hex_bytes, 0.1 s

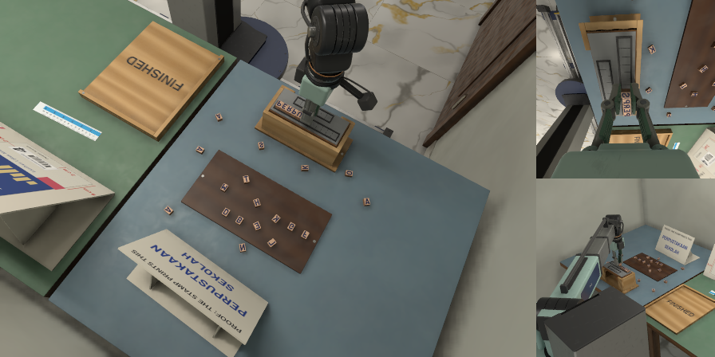R 133 622 403, 0 100 0, -51 0 -86, 15. Camera 743, 7 92 37, 100 -7 0

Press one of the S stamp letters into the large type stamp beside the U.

7FF809824800800800FFE
